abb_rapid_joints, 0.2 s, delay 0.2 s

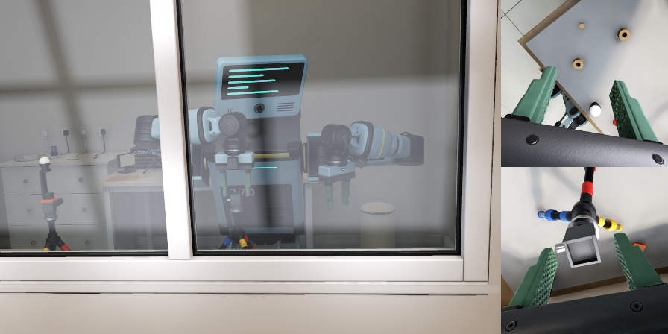R joints 149 15 -94 91 -65 93 78, 476 -19 285, 0 -1 -100, 5 100 -1, 60. L joints 135 61 -82 119 105 -104 103, 432 287 235, 0 0 -100, 68 -74 0, 56. Torso joints 327. Base. Camera 2051 221 643, -98 -12 -17, -11 99 -4
T_ROB_R: MoveAbsJ [148.9,14.8,-93.7,90.6,-64.5,93.2,78.5], vmax, fine, tool0;
T_ROB_R: g_MoveTo 60.0;
T_ROB_L: MoveAbsJ [135.2,61.1,-82.3,118.8,105.0,-103.6,102.6], vmax, fine, tool0;
T_ROB_L: g_MoveTo 55.7;
Set_torso [327.1];
Set_base [0.0,0.0,0.0];

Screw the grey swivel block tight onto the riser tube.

T_ROB_R: MoveAbsJ [148.9,14.8,-93.8,90.6,-64.5,93.2,78.7], vmax, fine, tool0;
T_ROB_R: g_MoveTo 20.0;
